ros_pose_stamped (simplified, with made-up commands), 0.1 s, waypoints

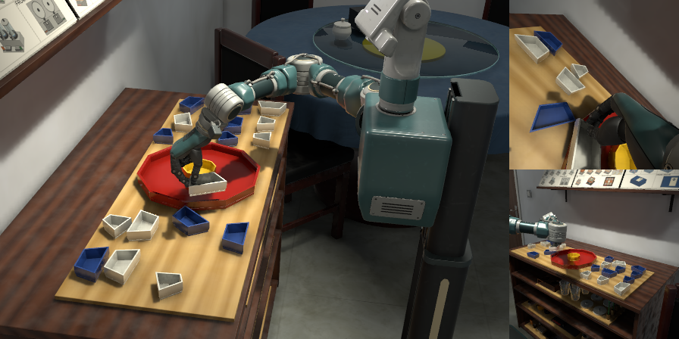R 512 -142 105, -11 -1 -99, 98 14 -11, 0, tips 14 41 125, 23 54 126, 6 54 125, -10 43 56, -22 41 51. Base. Camera 174 1240 944, 11 -86 -49, -99 -14 3
pose: {position: {x: 0.5120, y: -0.1425, z: 0.1048}, orientation: {x: -0.655, y: -0.754, z: 0.042, w: 0.037}}
gripper: {position: 0.0000}
thumb: {thumb_x: 0.0142, thumb_y: 0.0406, thumb_z: 0.1248}
index: {index_x: 0.0232, index_y: 0.0539, index_z: 0.1259}
middle: {middle_x: 0.0065, middle_y: 0.0544, middle_z: 0.1254}
ring: {ring_x: -0.0100, ring_y: 0.0430, ring_z: 0.0558}
little: {little_x: -0.0217, little_y: 0.0413, little_z: 0.0508}
base: {forward: 0.0000, left: 0.0000, turn_left: 0.000}

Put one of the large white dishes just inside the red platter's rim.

pose: {position: {x: 0.5224, y: -0.1665, z: 0.0971}, orientation: {x: -0.694, y: -0.717, z: 0.044, w: 0.040}}
thumb: {thumb_x: 0.0168, thumb_y: 0.0614, thumb_z: 0.1163}
index: {index_x: 0.0210, index_y: 0.0432, index_z: 0.1217}
middle: {middle_x: 0.0057, middle_y: 0.0459, middle_z: 0.1210}
ring: {ring_x: -0.0103, ring_y: 0.0424, ring_z: 0.0559}
little: {little_x: -0.0211, little_y: 0.0409, little_z: 0.0516}
base: {forward: 0.0000, left: 0.0002, turn_left: 0.000}
